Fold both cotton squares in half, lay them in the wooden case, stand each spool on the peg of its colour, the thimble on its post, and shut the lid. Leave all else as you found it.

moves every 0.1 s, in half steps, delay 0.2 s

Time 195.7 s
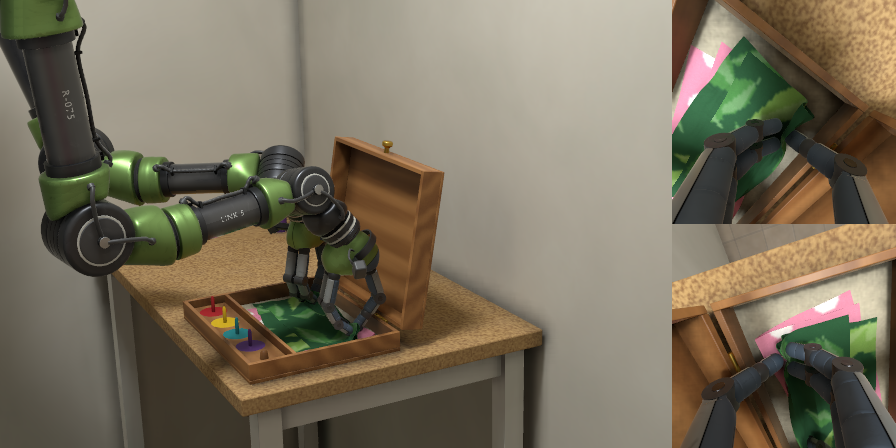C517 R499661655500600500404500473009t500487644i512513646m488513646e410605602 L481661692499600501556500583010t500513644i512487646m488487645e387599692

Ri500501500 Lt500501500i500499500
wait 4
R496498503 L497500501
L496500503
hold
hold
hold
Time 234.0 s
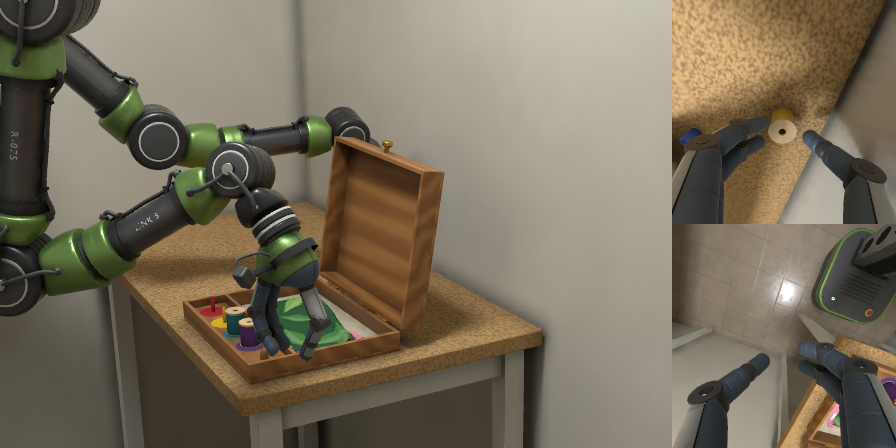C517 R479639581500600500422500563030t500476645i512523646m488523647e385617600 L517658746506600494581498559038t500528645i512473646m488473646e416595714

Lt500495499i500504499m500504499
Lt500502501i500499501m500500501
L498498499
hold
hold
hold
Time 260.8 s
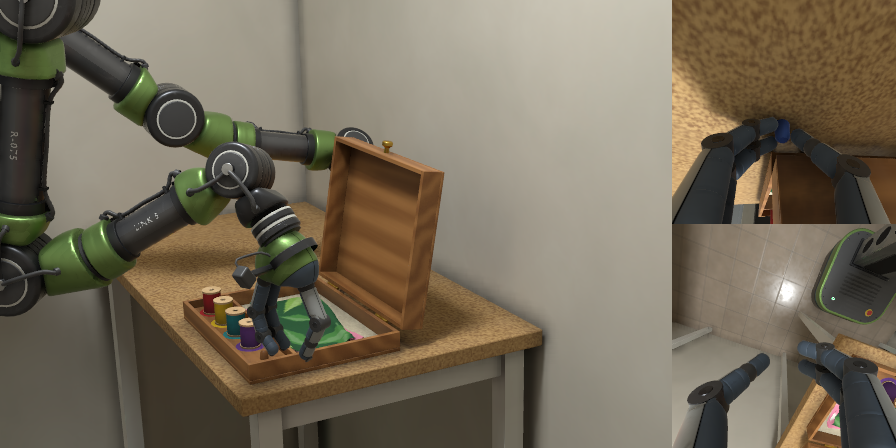C517 R478639581500600500422500563030t500476645i512523646m488523647e385617600 L497664718477593473553488416013t500516645i512485647m488486647e422587721

Lt500494497i500506497m500505497
Lt500491496i500507497m500507497
hold
Lt500495498i500504499m500504499
hold
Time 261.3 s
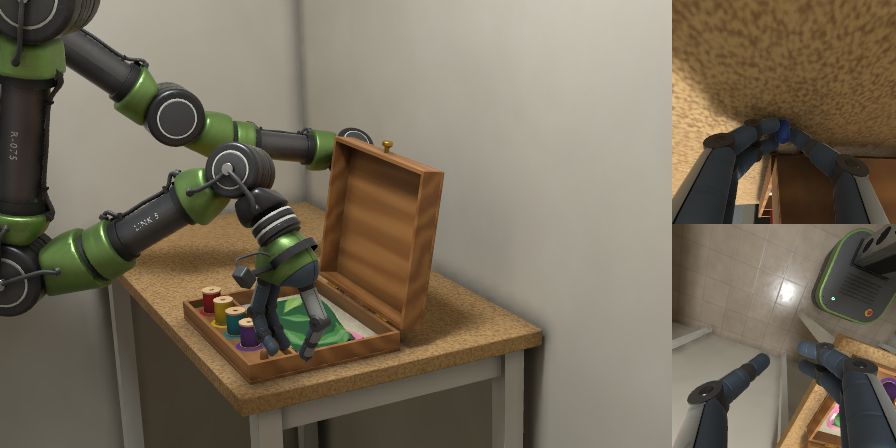C517 R479639581500600500422500563030t500476645i512523646m488523647e385617600 L497664718477593473553488416010t500514645i512487646m488488646e423587721

hold
Lm500505498
hold
L497496501
L498488508
L499478520
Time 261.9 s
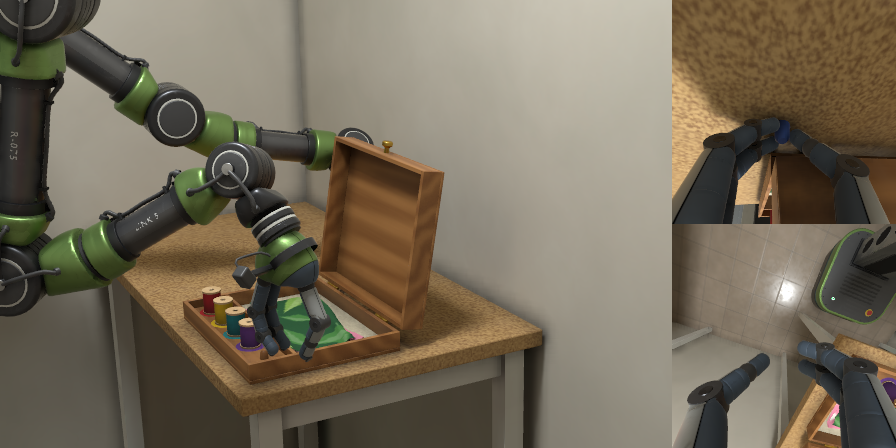C517 R478639581500600500422500563030t500476645i512523646m488523647e385617600 L497664718477593473553488416010t500514645i512487646m488488646e423587721

L494468542
L485462562
L478460577
L474462579
L479468570
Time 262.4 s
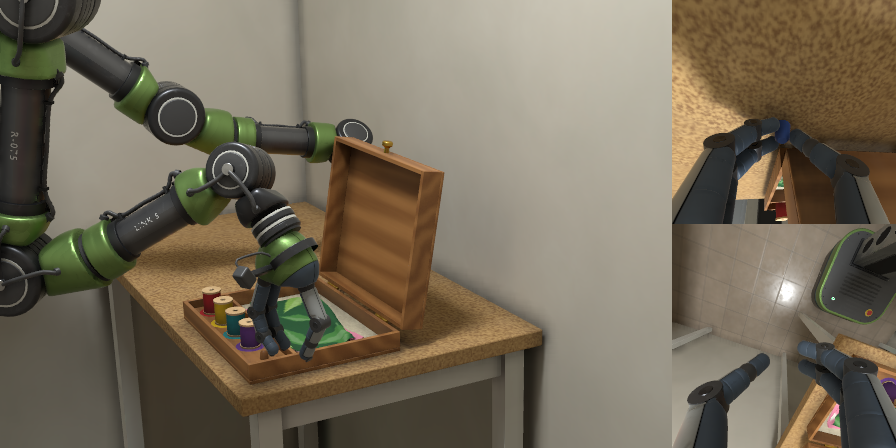C517 R479639581500600500422500563030t500476645i512523646m488523647e385617600 L497660724478593472553488416010t500514645i512487647m488488646e422587723

L484474552
L489484530
hold
L496496503
hold
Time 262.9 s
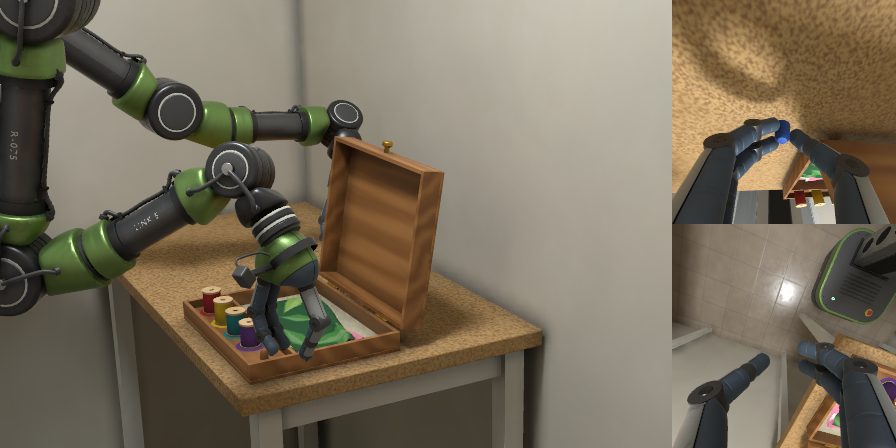C517 R478639581500600500422500563030t500476645i512523646m488523647e385617600 L493654737478593472553488416010t500514645i512487647m488488646e420586729

hold
hold
L481494497504500497500
L460490495508500493500
L430484491513500489500
L410478487516498486500
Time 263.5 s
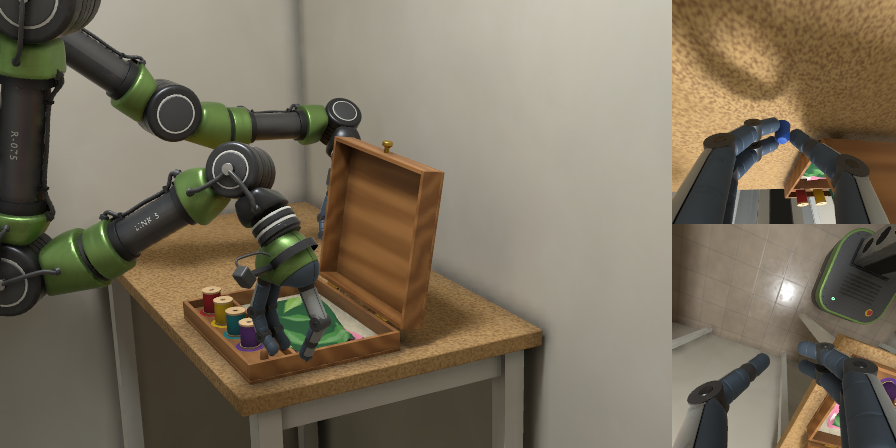C517 R479639581500600500422500563030t500476645i512523646m488523647e385617600 L492653738478594473553489416010t500514645i512487647m488488646e419587729

L392474477520498483500t500494498i500506498m500506498
L379468464523500483500t500493498
L375466446523500483500i500507498m500507498
L379464425523500483500
L392468405518502487500m500507497
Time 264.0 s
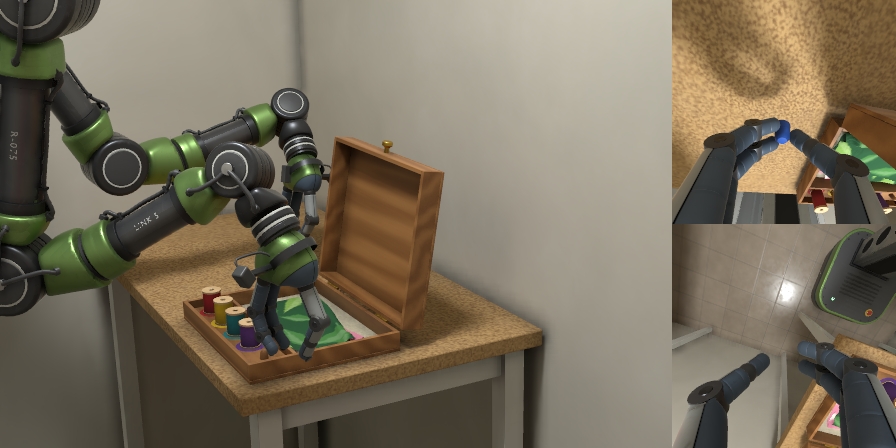C517 R478639581500600500422500563030t500476645i512523646m488523647e385617600 L472648733489598486553494415010t500514645i512487647m488488646e396607718

L410472387515506490500
L434478375509510496500
L461484364504516502500
L486490359500520509500
L503494357496524512500
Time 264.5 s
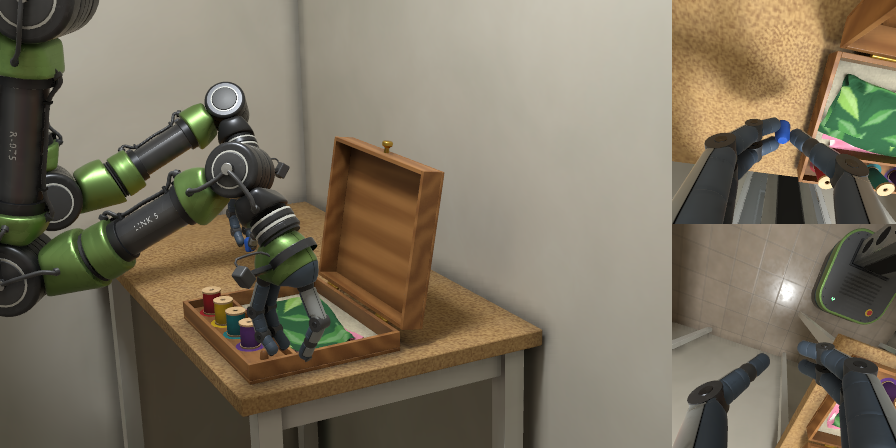C517 R478639581500600500422500563030t500476645i512523646m488523647e385617600 L453643712498600499549500413009t500514645i512487647m488488646e371617703

L512496357495526513500
L515496354493526514500
L517496355494526515500
L518496354493526514500
L518496354493526514500
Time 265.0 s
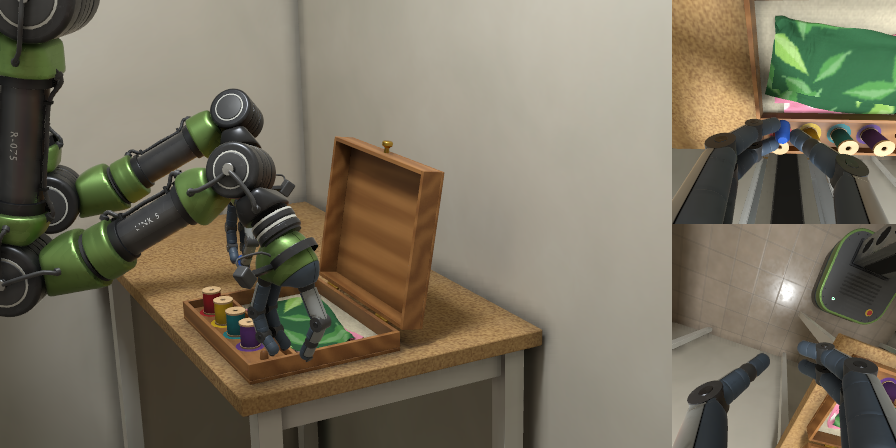C517 R479639581500600500422500563030t500476645i512523646m488523647e385617600 L454642682489599498533502406009t500514645i512487647m488488646e373617698

L518498354493526514500
L521504357494530515500
L527512358494534515500
L532524366495538513500
L536536376495538513500
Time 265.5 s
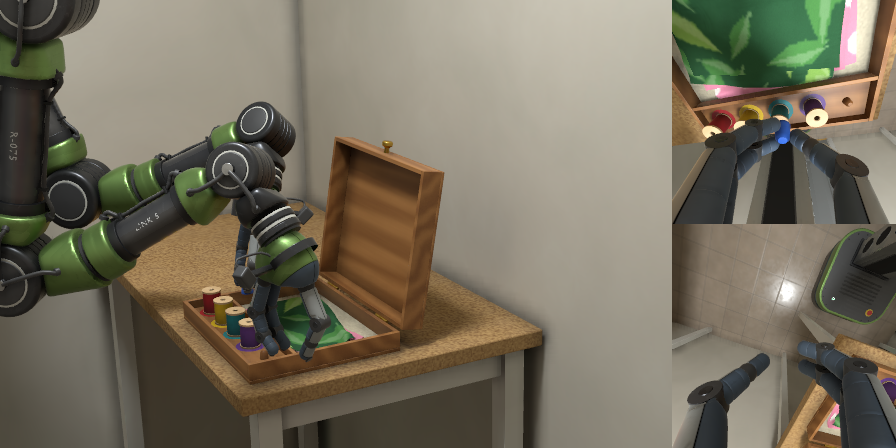C517 R479639581500600500422500563030t500476645i512523646m488523647e385617600 L459642652477597498514501401009t500514645i512488647m488488646e387613690

L531546401496532512500
L523550435496520507500
L513542466
hold
Lt500494498i500505498m500505499
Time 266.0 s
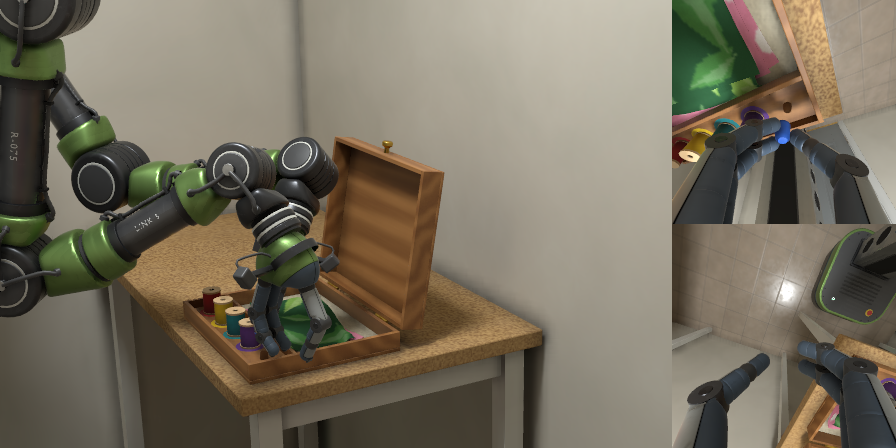C517 R479639581500600500422500563030t500476645i512523646m488523647e385617600 L465650630468595502491499400009t500514645i512488647m488488646e404604678

L498500499499500497500t500495498i500504498m500504499
hold
hold
L498506504
L497514505500502500500
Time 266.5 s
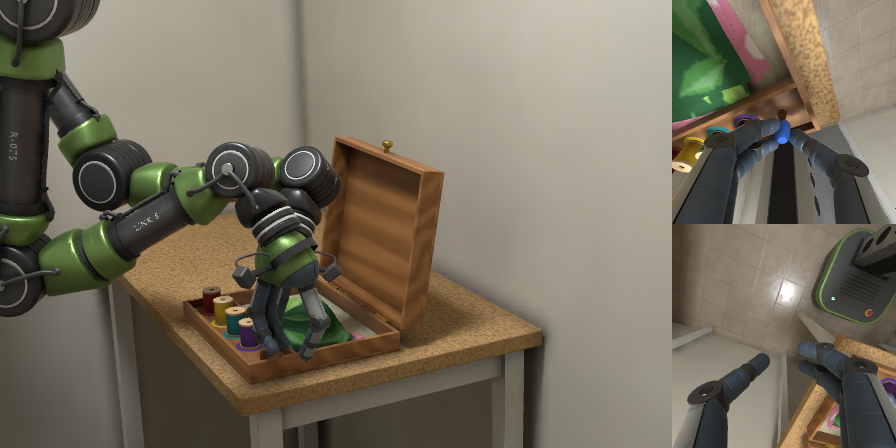C517 R479639581500600500422500563030t500476645i512523646m488523647e385617600 L466652629469595502491499400010t500514645i512487646m488488647e405603678

L495522504
L496524503
L497526501
L497524501t500496499i500503499m500504499
L497516501t500499500i500501500m500501500
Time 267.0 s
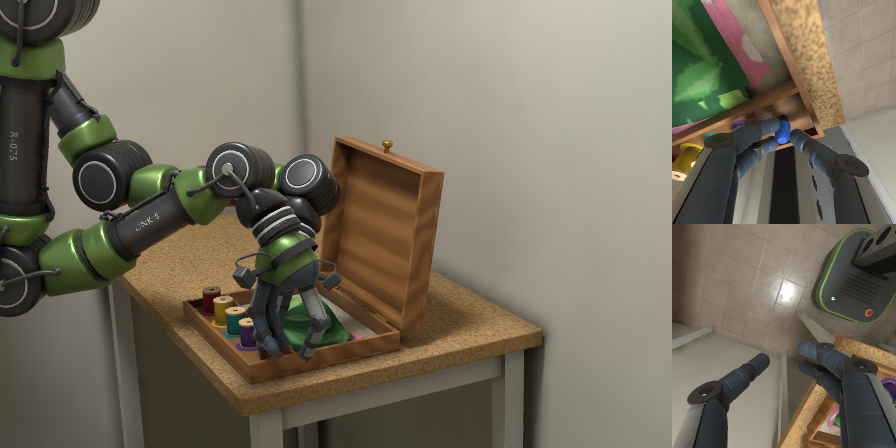C517 R479639581500600500422500563030t500476645i512523646m488523647e385617600 L466656630469595502490499401010t500514645i512487646m488488647e404603678

L497508501t500501500i500499500m500499500
Lt500502500i500498500m500498500
Lt500503500i500497500m500497500
Lt500503500i500497500m500497500
Lt500502500m500496500
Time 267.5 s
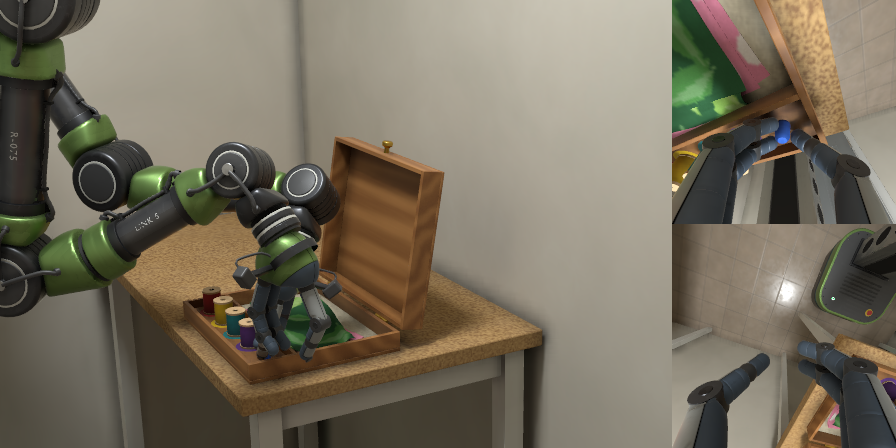C517 R479639581500600500422500563030t500476645i512523646m488523647e385617600 L466659630469595502490499401014t500516645i512485647m488486647e404603678

Li500498500
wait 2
Lt500501500
hold
L497490501
L497474501
L499448502
L500422504499500497500
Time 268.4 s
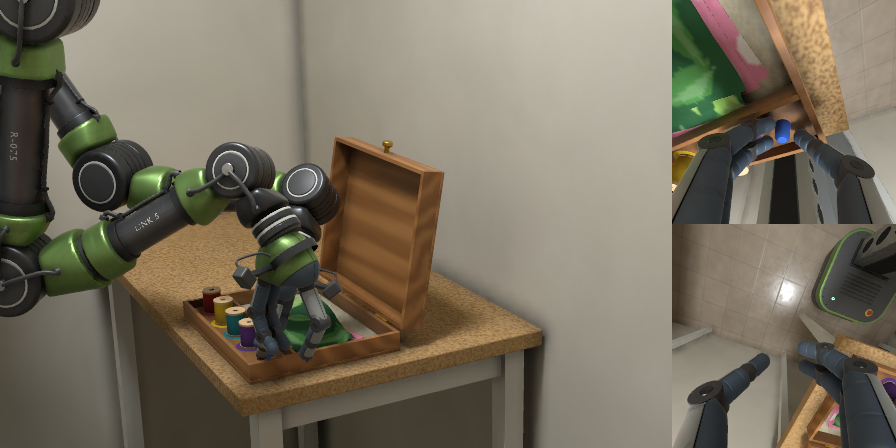C517 R479639581500600500422500563030t500476645i512523646m488523647e385617600 L466659630469595502490499401020t500519645i512482647m488482647e404603678

L510404516502496492500t500505500i500495500m500495500
L524396535503494486500
L541398555505490478500
L552400568506488471500
L558404575508486468500
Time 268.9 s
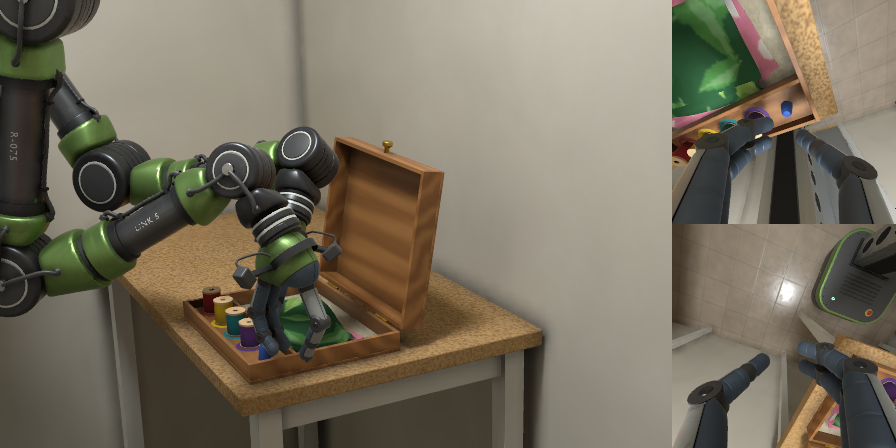C517 R479639581500600500422500563030t500476645i512523646m488523647e385617600 L468644632473596502491500400027t500523645i512479647m488479647e404603679

L560406579508484468500
L560406579506484467500
L561406577506486467500
L559406576507486465500
L559406576509486466500
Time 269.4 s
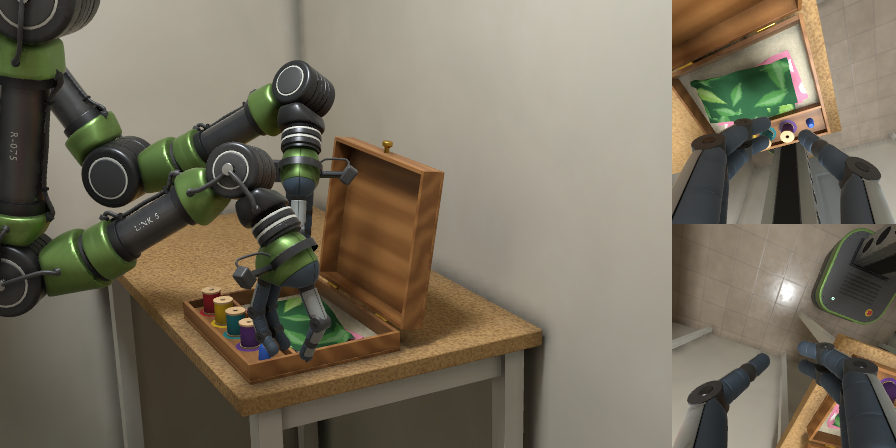C517 R479639581500600500422500563030t500476645i512523646m488523647e385617600 L480624647494600505502505400030t500524645i512477647m488477647e407602683

L560406579509486466500
L560406579508486468500
L560406579506486467500
L559406576506484467500
L558408575506484467500
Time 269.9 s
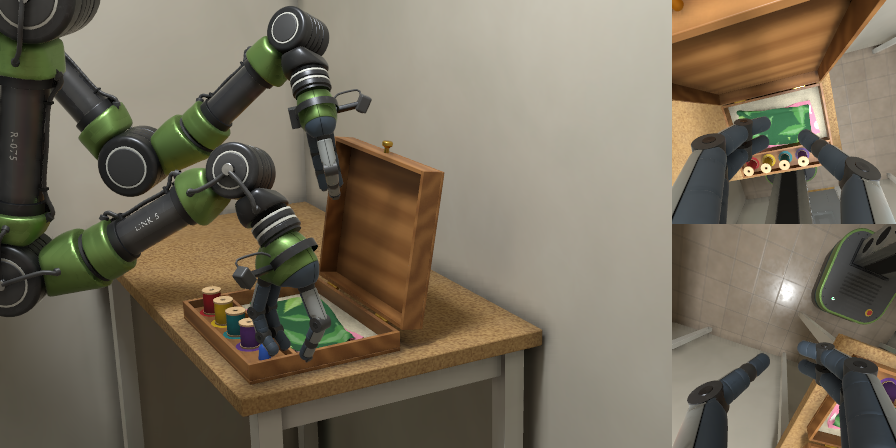C517 R479639581500600500422500563030t500476645i512523646m488523647e385617600 L494604663517598511514508401030t500524645i512477647m488477647e413599687

L557412573508486468500
L548424564506488471500
L538440549505490478500
L524460533503494486500
hold
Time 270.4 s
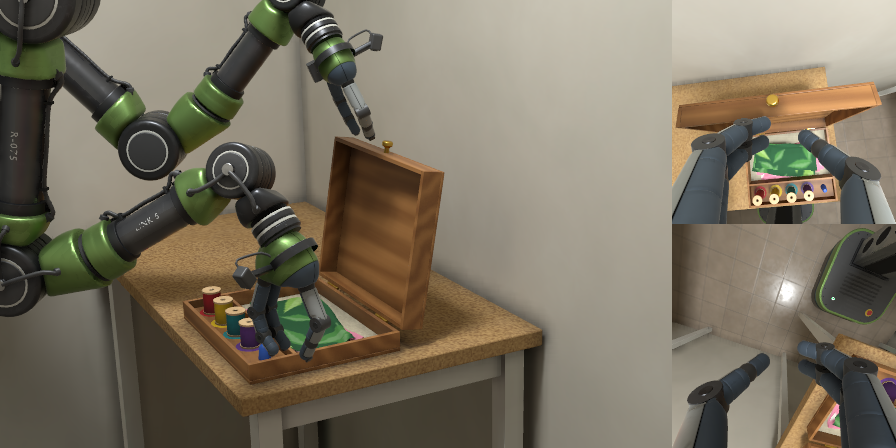C517 R479639581500600500422500563030t500476645i512523646m488523647e385617600 L507585679537591518526508404030t500524645i512477647m488477647e420594691

hold
L497498501501500498500
L497498501
hold
hold
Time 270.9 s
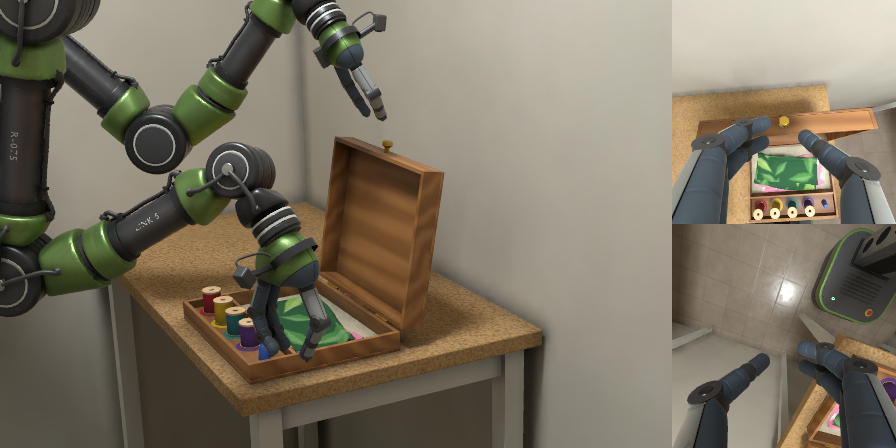C517 R479639581500600500422500563030t500476645i512523646m488523647e385617600 L510581683543588520529508405030t500524645i512477647m488477647e422592693

hold
hold
L495498502
hold
hold
L497498501
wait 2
L504514502
L509530505
L517550507
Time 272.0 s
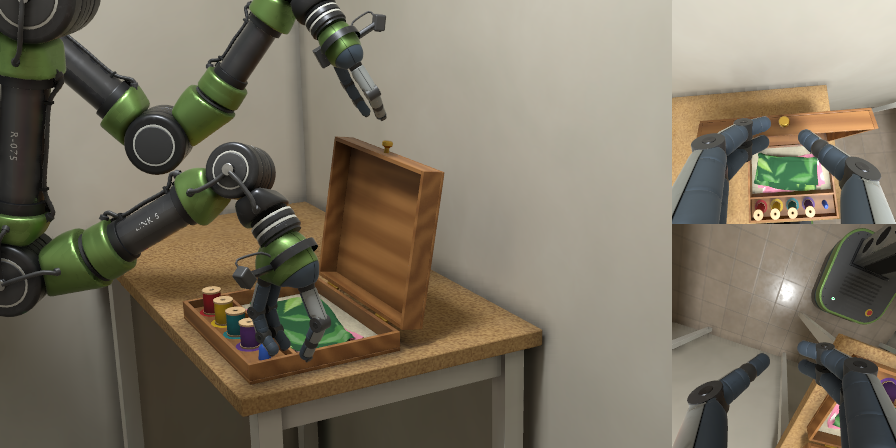C517 R479639581500600500422500563030t500476645i512523646m488523647e385617600 L510580683543588520529508405030t500524645i512477647m488477647e422592693

L520560508
L519556508
L514546507
L506528505
hold
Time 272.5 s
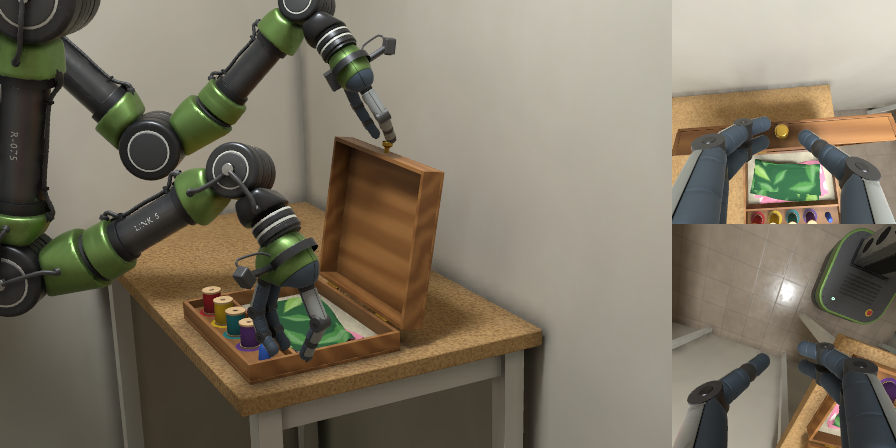C517 R479639581500600500422500563030t500476645i512523646m488523647e385617600 L514591684543588520529508405030t500524645i512477647m488477647e419595693

hold
Lt500496500i500505499m500506499
Lt500495500
Li500505500m500506500
Lt500495500i500504500m500505500
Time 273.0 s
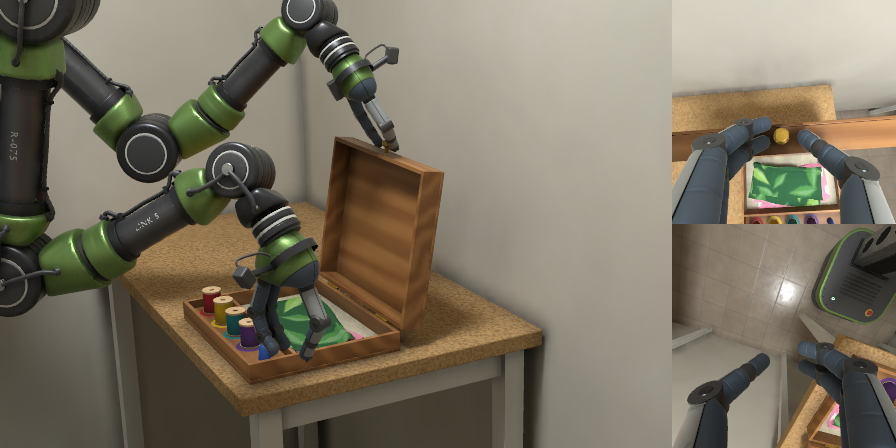C517 R479639581500600500422500563030t500476645i512523646m488523647e385617600 L515594685543588520529508405027t500523645i512479647m488479647e418596694

Lt500495500i500504500m500505500
Lt500495500i500505500m500505500
Lt500495500i500504500m500501500
Lt500495500i500504500
Lt500495500i500505500
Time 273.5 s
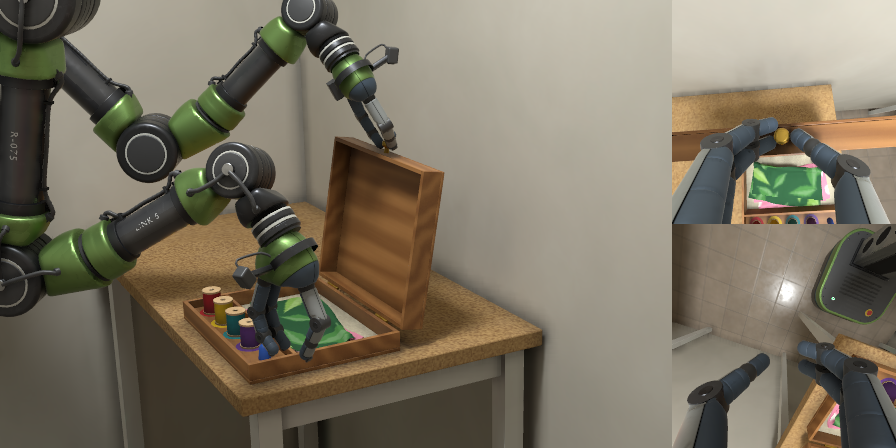C517 R479639581500600500422500563030t500476645i512523646m488523647e385617600 L515594685543588520529508405013t500515645i512486646m488485647e418596694

Lt500501500
Li500505500
Li500505500
Li500505500
Lt500496499i500501499m500504499
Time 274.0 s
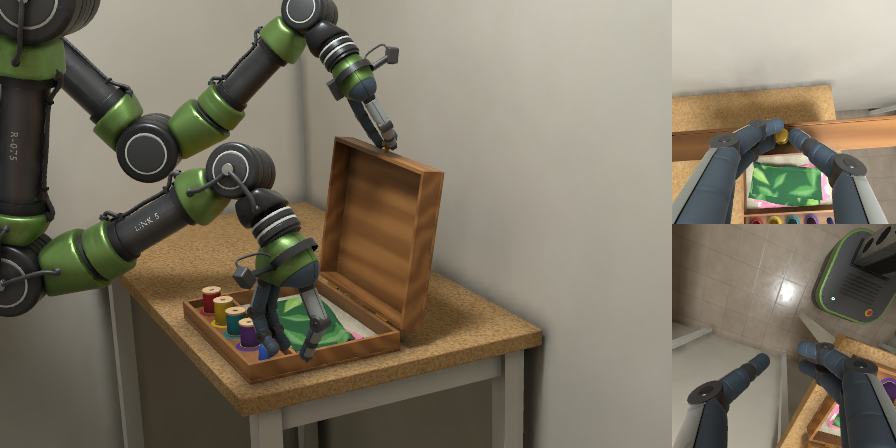C517 R479639581500600500422500563030t500476645i512523646m488523647e385617600 L515594685543588520529508405009t500514646i512492647m488484647e418596694

Lt500493497i500502498m500506498
hold
Lt500494498m500506498
Li500501500
L497498501m500507498
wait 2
L480496494501500498500t500495498i500501499m500508497
L463494485502500496500t500494498
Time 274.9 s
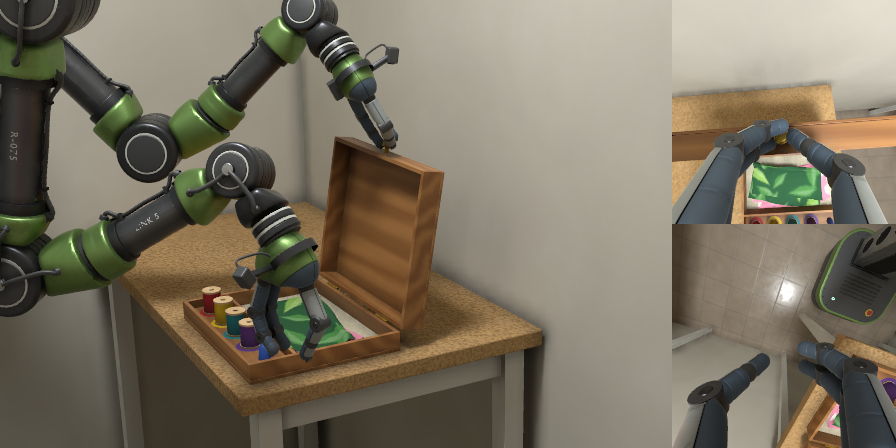C517 R479639581500600500422500563030t500476645i512523646m488523647e385617600 L515594685543588520529508405004t500511645i512496645m488485647e418596694

L434492470504500493500i500501499
L410492460506500489500t500493497i500503499m500507497
L392498452507500488500t500492497i500504499m500508497
L385506449507500488500t500491496i500505498m500509496
L383516448507498488500t500490496i500506498m500510497
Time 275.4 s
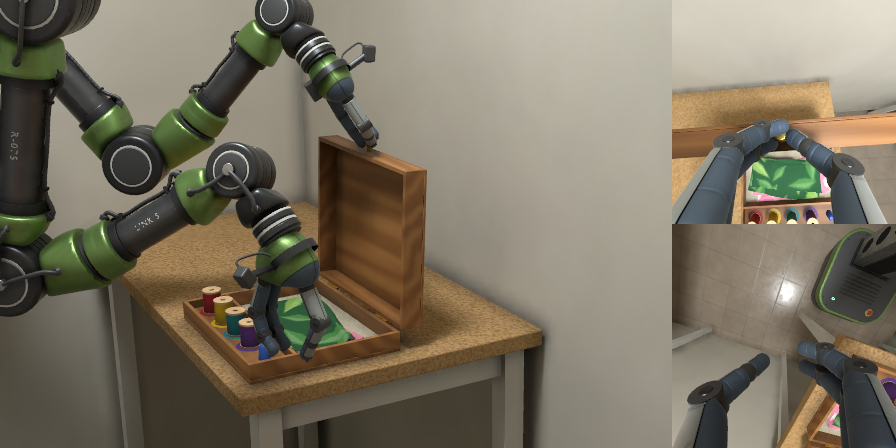C517 R479639581500600500422500563030t500476645i512523646m488523647e385617600 L505592680547585522529509405001t500510644i512496644m488487646e412600691

L385526449507498488500t500494498i500503499m500506498
L386536449507500488500t500495498m500505499
L390546451507500488500i500502499
L392556452507500488500
L397564455507500488500
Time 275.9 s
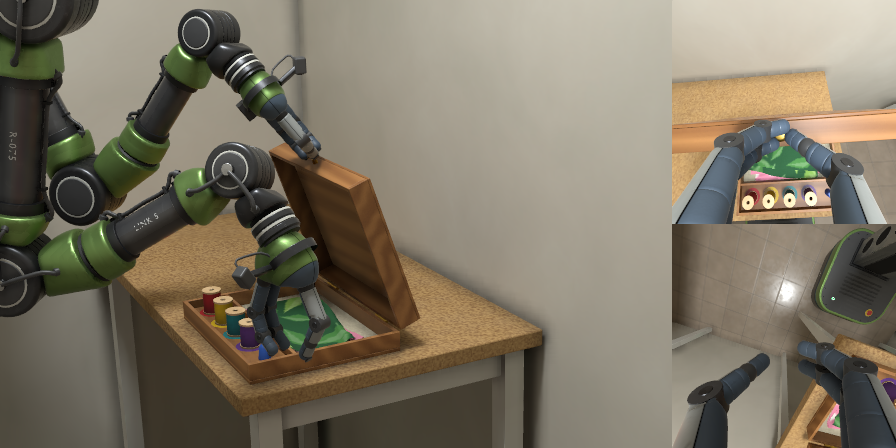C517 R478639581500600500422500563030t500476645i512523646m488523647e385617600 L482594668556579527531510405000t500509644i512497644m488488646e392611687

L401572457507500488500
L409580459507500488500
L414588462507500488500
L419594464507500488500
L425600467507500488500t500495498i500499502m500507497
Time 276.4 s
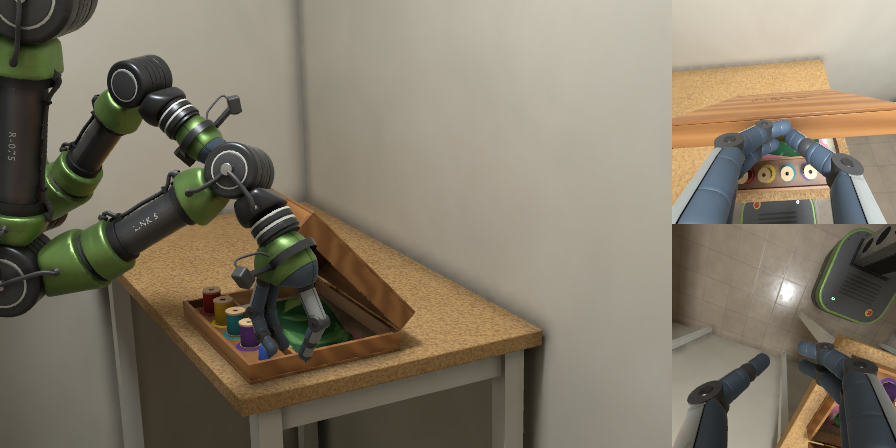C517 R478639581500600500422500563030t500476645i512523646m488523647e385617600 L461607658563571531532512406000t500509644i512499642m488488646e365618692

L432604471507500488500
L442606477507502488500t500493497m500508496
L451602481507502488500t500494498m500505498
L463590485506502489500t500498499i500496502m500503499
L472578490505500491500
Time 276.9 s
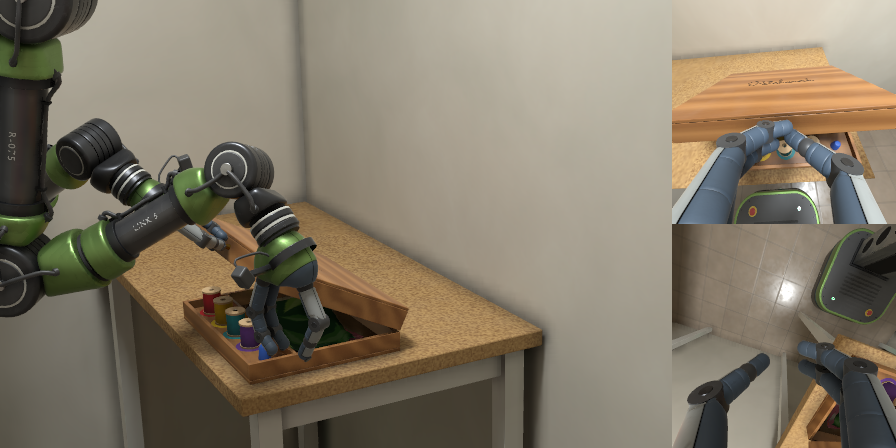C517 R478639581500600500422500563030t500476645i512523646m488523647e385617600 L446626651570563534533513407000t500509644i512500643m488488646e347618706

L480566494
L484560496503500495500
L488556496503500495500
L488554496503500495500
L492552498503500495500t500496499i500497502
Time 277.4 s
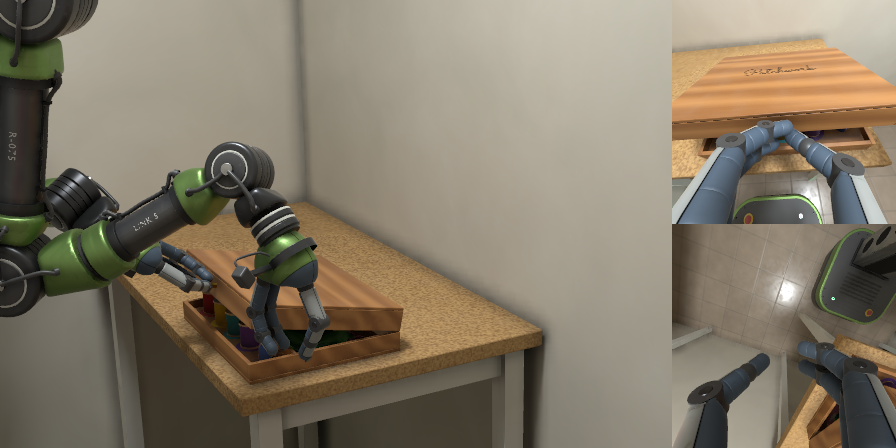C517 R478639581500600500422500563030t500476645i512523646m488523647e385617600 L441641649573558536534514407000t500510644i512500642m488488646e344616714

L494548499503500495500t500495498m500505498
L494544499503500495500t500494498i500498501
L496540500i500501500m500506498
L496534500502500496500t500493497
L497528501t500495498m500505498
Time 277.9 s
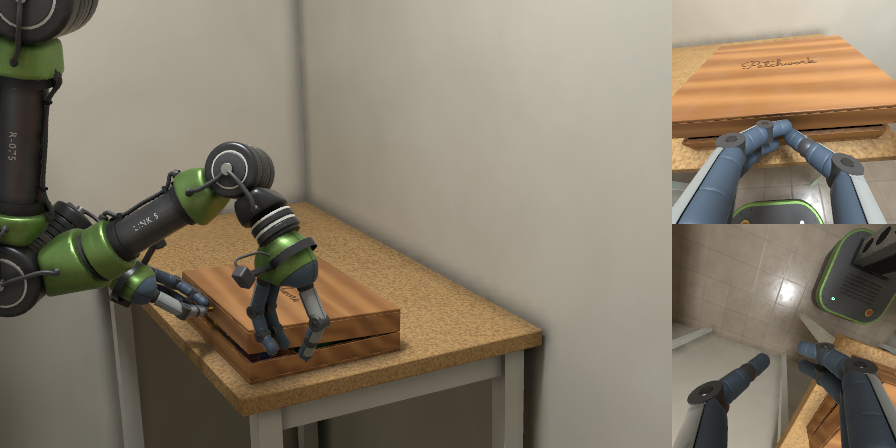C517 R478639581500600500422500563030t500476645i512523646m488523647e385617600 L439651648575555537535515407000t500509644i512499643m488488646e344616716

L499518502t500498499m500501499
Lt500501500i500499500m500499500
L501510503500500500500t500503500i500497500m500498500
Lt500504500i500496500m500496500
L498508504500500500500t500505500i500494500m500495500
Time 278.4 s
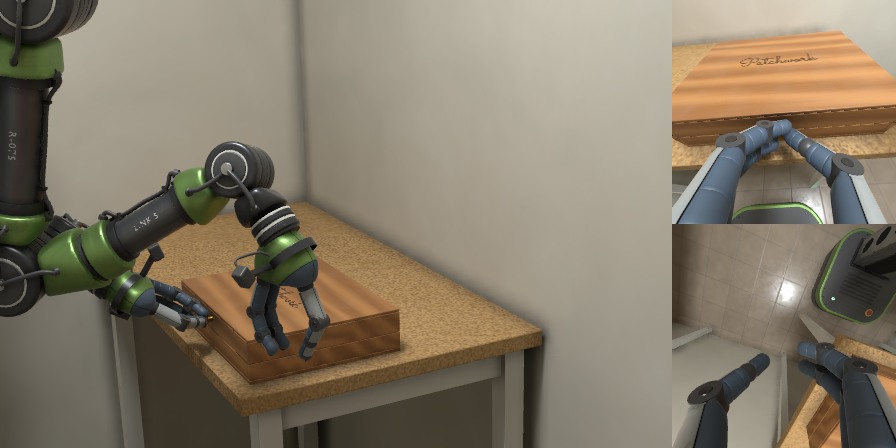C517 R478639581500600500422500563030t500476645i512523646m488523647e385617600 L438654647576553537535515407000t500510644i512499643m488488646e344616716

L498508504t500511501i500481503m500486501
Lt500510501i500476504m500485501
Lt500508501i500471505m500489501
Lt500504501i500471506m500499501
Li500487502m500504500
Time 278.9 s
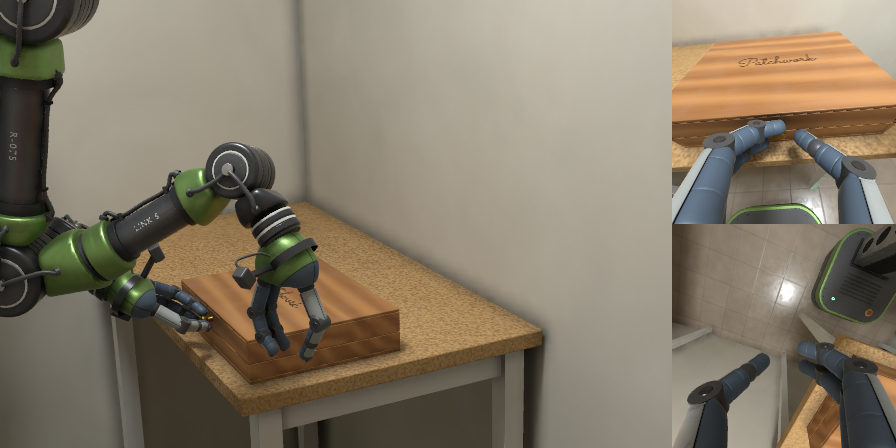C517 R478639581500600500422500563030t500476645i512523646m488523647e385617600 L439654647577553537535515407023t500521645i512488643m488474646e344616716

Li500502501
Lt500501500i500507500
Li500508500
Li500506500
Li500503500
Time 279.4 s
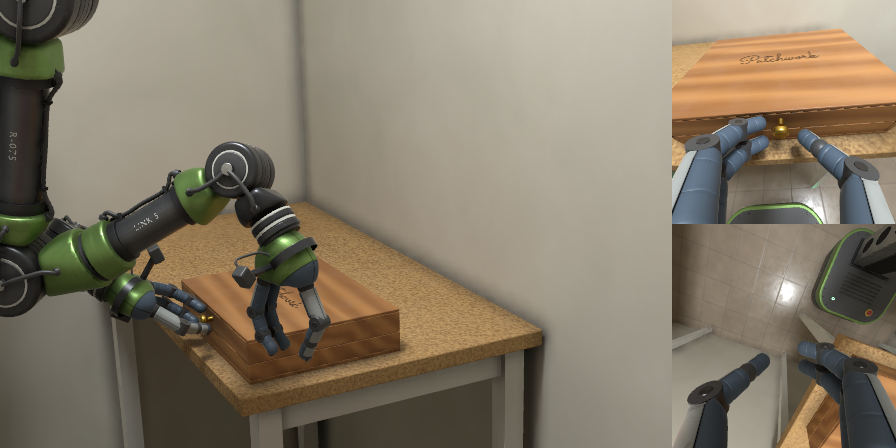C517 R478639581500600500422500563030t500476645i512523646m488523647e385617600 L438655648576553537535515407032t500524646i512474647m488476647e344616716

Li500501500
hold
hold
L499500497
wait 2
L500500500
hold
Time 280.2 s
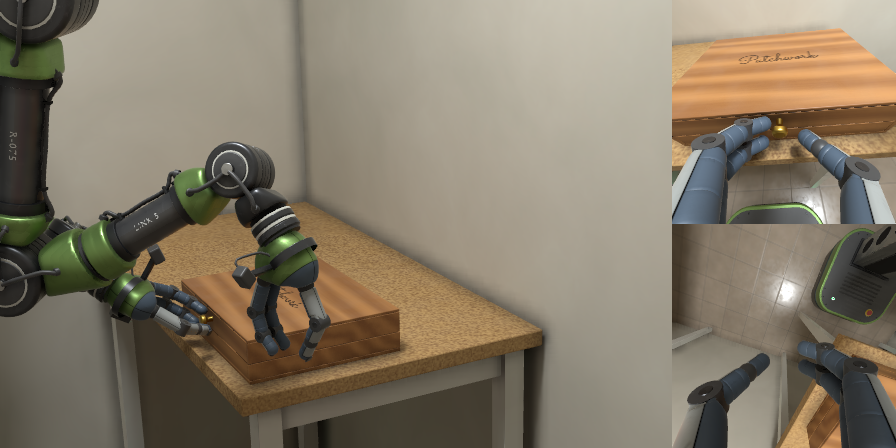C517 R478639581500600500422500563030t500476645i512523646m488523647e385617600 L439655648576553537535515407030t500524646i512478647m488477647e344616716

hold
L487490495
L474478489
L457450482
L451426477
L449406476
L453400478
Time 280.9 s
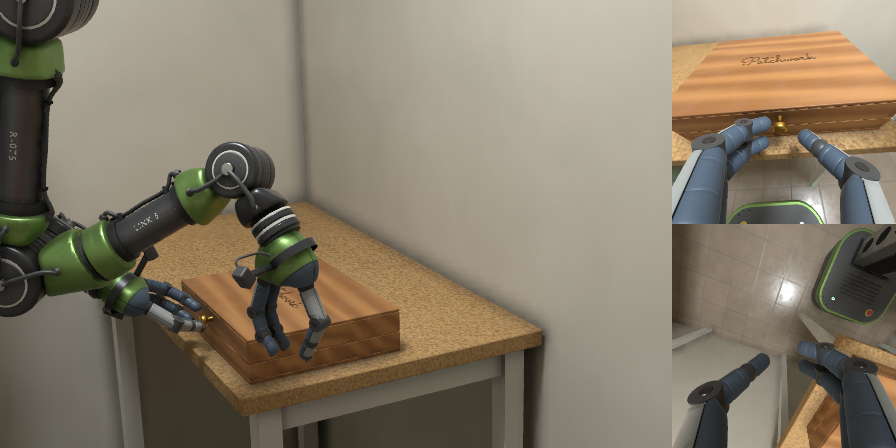C517 R478639581500600500422500563030t500476645i512523646m488523647e385617600 L435652646576553537535515407030t500524646i512478647m488477647e345616717

L462414482
L471434487
L483462493
hold
hold
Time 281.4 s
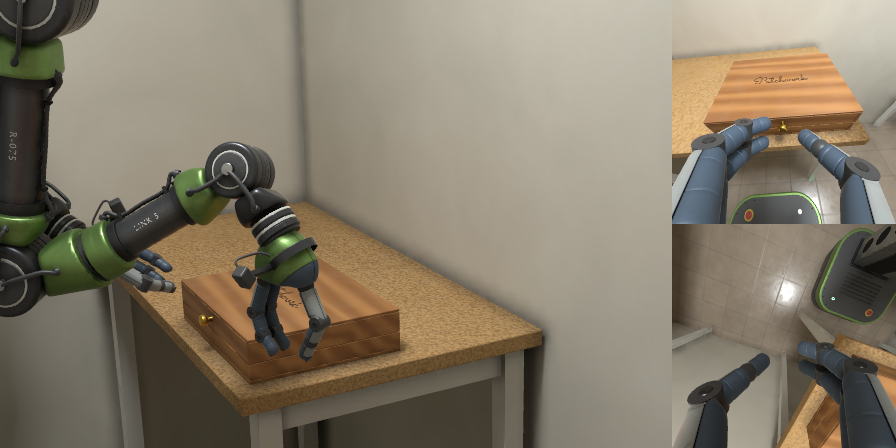C517 R478639581500600500422500563030t500476645i512523646m488523647e385617600 L427634642576553537534515407030t500524646i512478647m488477647e349616717

hold
hold
hold
hold
hold
